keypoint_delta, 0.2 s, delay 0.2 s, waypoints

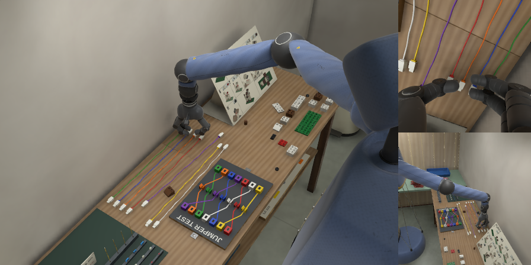R -41 1411 1462, 4 100 6, -97 3 25, 19, tips 0 -22 159, 15 20 160, -15 20 160. Base. Camera 1445, -1 69 72, 100 1 0

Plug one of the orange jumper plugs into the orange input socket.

R494520486503500500495501502t500500501i500500499m500500499 B500501500
